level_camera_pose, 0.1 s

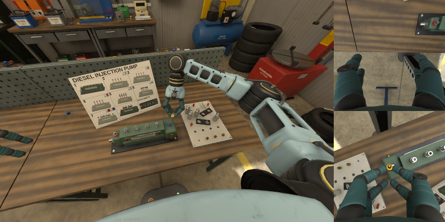R 32 422 325, -5 92 -38, -99 0 15, 10, tips 18 -12 131, 19 14 131, -19 9 130, -19 -11 130. L -445 288 93, 0 100 0, 98 0 22, 112, tips 19 66 131, 19 -66 131, -19 -66 131, -19 66 131. Base. Head -13 52. Camera 593, 0 78 62, 100 0 0
R508605331495592462401500515010t500500500i500500500m500500500r500500500 L389572273500600500598500522112t500500500i500500500m500500500r500500500 B500500500 E500500

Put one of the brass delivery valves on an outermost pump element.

R496606329490584446402500519006t500502500i500497500r500501500
